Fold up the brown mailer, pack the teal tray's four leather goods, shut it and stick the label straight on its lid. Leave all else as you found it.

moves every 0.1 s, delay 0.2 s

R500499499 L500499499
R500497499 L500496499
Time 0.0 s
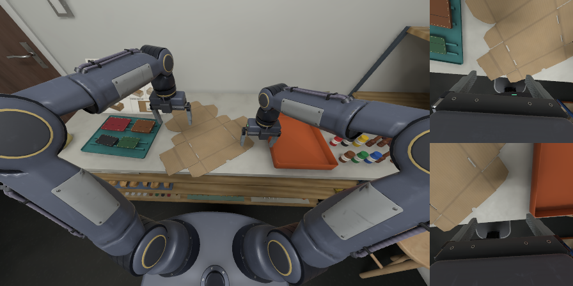C552 R540622342500600500600500496110e571535275 L457602354500600500600500496110e428535282

R500490499e500491500 L500490499e500491501
R500482499e500482501 L500482499e500482500
R500477499e500477501 L500478499e500477501
R500481499e500479502 L500481499e500479501
R500487499e500486501 L500487499e500486501
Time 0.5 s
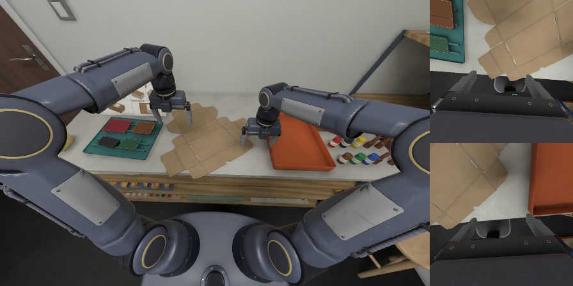C552 R540621342500600500600500497110e571536275 L457601354500600500600500496110e428537282

hold
hold
hold
hold
hold
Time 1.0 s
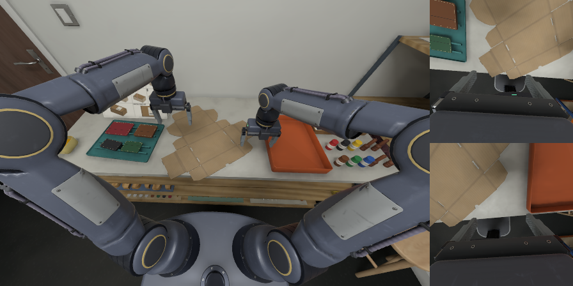C552 R540622342500600500600500496110e571535275 L457602354500600500600500496110e428536282

B502503501
B507514505
B514527510
B518537513
B519538513
B514529510
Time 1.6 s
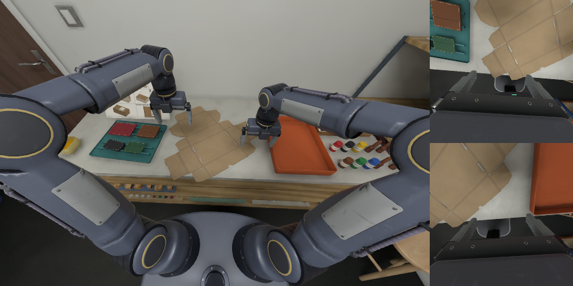C552 R540622342500600500600500496110e570535276 L457601355500600500600500496110e427536283

B507513505
hold
hold
hold
hold
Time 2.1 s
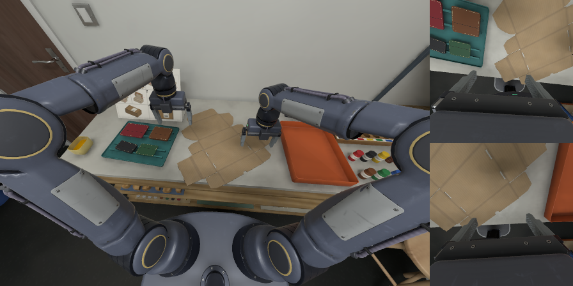C552 R541621342500600500600500496110e572535275 L458602354500600500600500496110e429535281

hold
hold
hold
R500506520500494501460 L508523502500490499460
R499514542500488501460 L516546504501481498460
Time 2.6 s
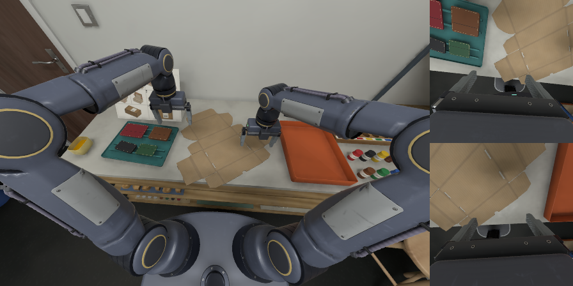C552 R540622342500600500600500496110e571535275 L457602354500600500600500496110e428536282

R500519554499485502460 L519558506501477497460
R499518553500485502500 L519557505501476497500
R499516551501485502500 L519557505501476497461
R499516552501485502463 L517558506501477497500
R500516552501485502500 L509556510501484497500
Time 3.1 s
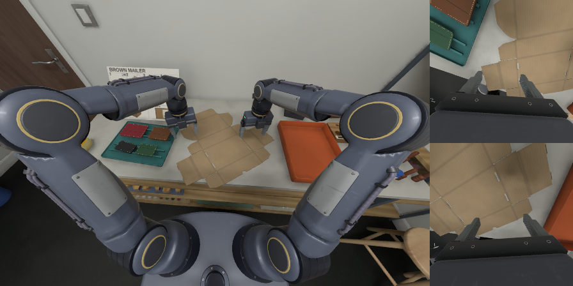C552 R540629364497600498598503518090e568542293 L465626357504600501595496531077e432537289

R499517552501485502500 L501554513501491498500
R499519551501486501500 L496544513501496499500
R497521549500487501500 L495532510501498500500
R495530540500490501500 L496516505
R493539530501494501500
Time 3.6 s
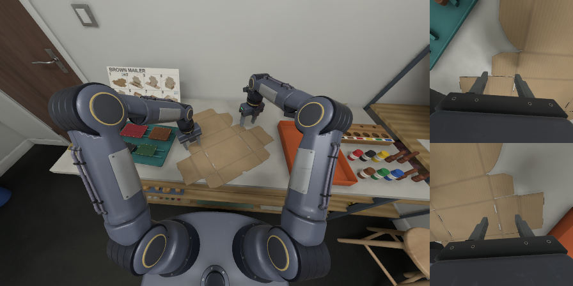C552 R539639391495600497590506543061e563560316 L468653363506600503586493550060e438545304

R494536519
R495527512
R497515506
hold
hold
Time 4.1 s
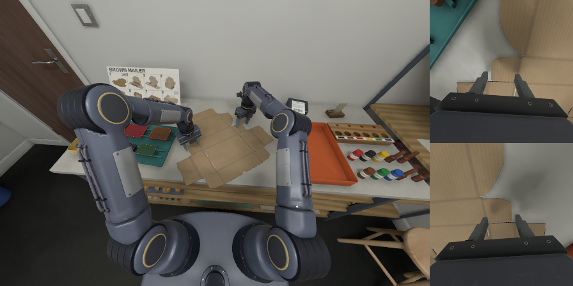C552 R536655404494600496586507550061e556581330 L467656364506600504586493550060e439547306

hold
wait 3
R499498498
hold
hold
L500499499
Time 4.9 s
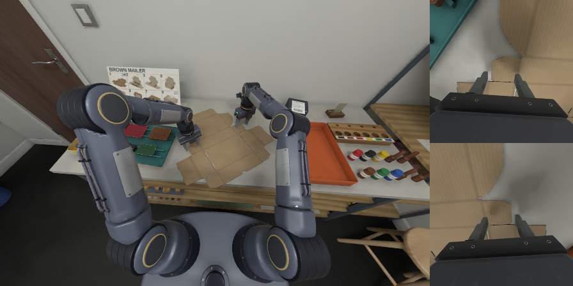C552 R536656404494600497586507550061e556582330 L467656364506600504586493550060e439547306

hold
R500504499 L500504499
R500513499 L500513499500501500500
R500518499 L500517499
R500515499 L500515500
R499508498 L500508500
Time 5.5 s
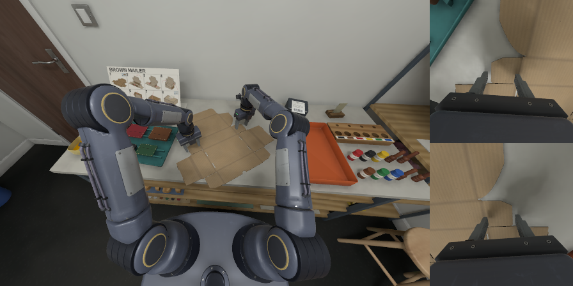C552 R536659404494600497586507550061e556582330 L467659364506600503587493550060e439547308

hold
R500504498
hold
hold
R498502497 L502502500
R496501496 L503501501
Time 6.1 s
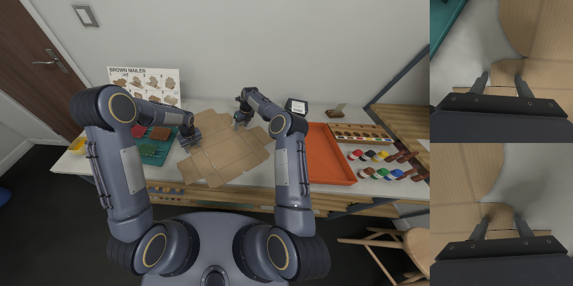C552 R536661404495600497587506550060e555584331 L467661364505600503587494549060e440549310

R495500496499499501500 L505500502
R494500495 L506499503
R495498496 L505498502
R497497497499501501500 L503496501
R502496495499504501500 L504496506501503499500
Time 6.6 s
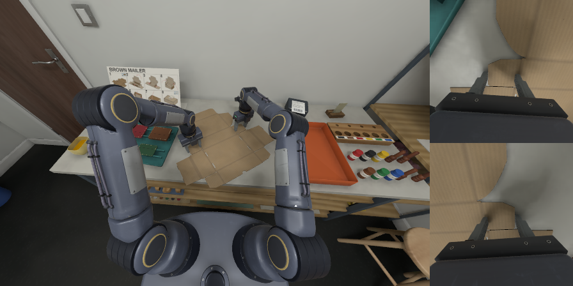C552 R535661403495600497586506550061e555583331 L468661365505600503587494550060e441549310

R509497493500507501500 L506497513501507499500
R513499492500509502500 L507498518501510499500
R513499491499511502500 L507498522501512499500
R511499489499513501500 L505499524501513499500
R509499488500514501500 L503499525501514499500
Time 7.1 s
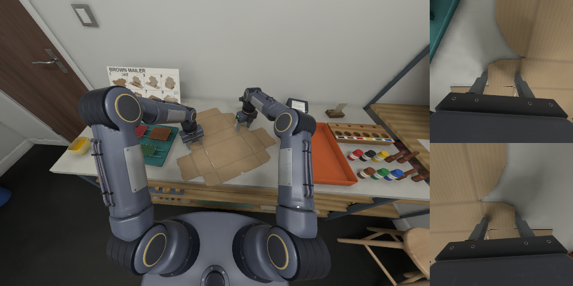C552 R540661401494600498591506541061e558580329 L470660370505600502591494541060e441551312

R506499488500513501500 L502498524501514499500
R504499488499513501500 L502498523501513499500
R502499488499511501500 L502499520501512499500
R500498490500509501500 L503498516501510498500
R498494493500505501500 L503494509
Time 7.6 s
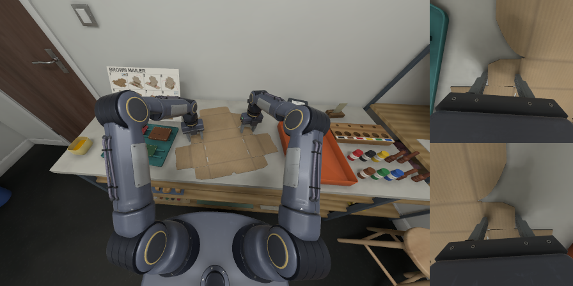C552 R545661396494600499598506518061e563574325 L469660382506600501598494519060e440559319

R495488497 L504489503
R493484498 L506484500
R492482498500500502500 L509481500
R489480498499500509500 L511479500501501492500
R487479498498500514500 L512479500502501486500
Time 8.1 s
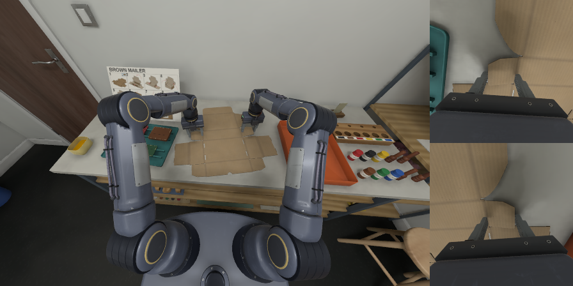C552 R545656394494600499599506512061e563570323 L470656385506600501599494512060e440560321

R489486498499500512500 L510486500502500488500
R493494498 L507494500501500494500
hold
hold
R490492498498499509500 L509492500501500491500
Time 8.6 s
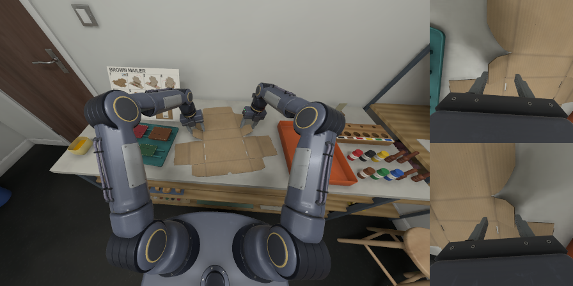C552 R542650394481598498598519511061e567568321 L473649386519598503598481512060e435558318

R484484497498499517500 L515484501502500482500
R479482497498500523500 L521481501503500477500
R477485496497500524500 L523484502503501477500
R476489496497500524500 L524489502502501477500
R476495496497499522500 L524495502502500478500
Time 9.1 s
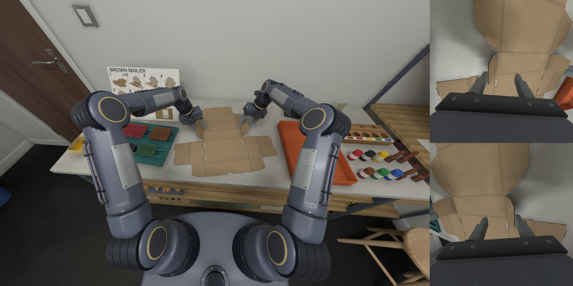C552 R537643394460592496591540511061e571570321 L478643387540592506591460511060e429558317

R474503496498499516500 L525503502502500484500
R474513496 L525512502
R476520496 L523520502
R479516496 L520516501
R485516497 L515516499
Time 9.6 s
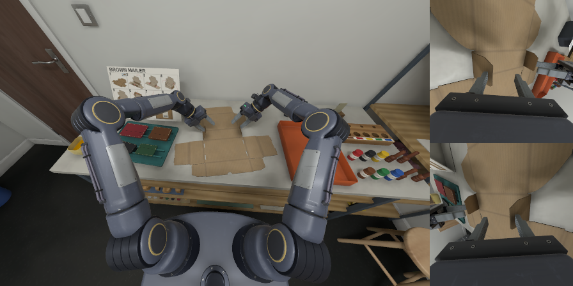C552 R525644392439579492578561510061e576575322 L490643388561579507579439509060e422564319

R489517498 L512517499
R492515498e500510505 L508515500
R494512498 L506512500
R496509498 L503509500
R497506499 L502506499
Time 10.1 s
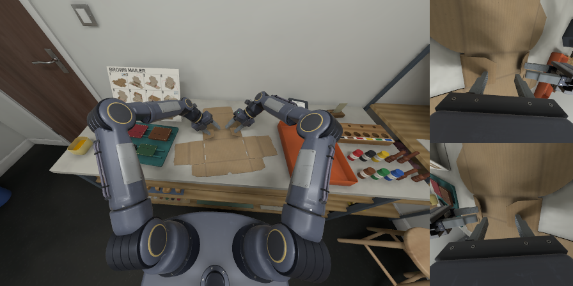C552 R518652391439579492578562510061e574578324 L496652388561579507578438509060e426568323

L501503499
R499503499
hold
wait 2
R507483491 L494483490
R517466483500500498500 L486465480499500501500
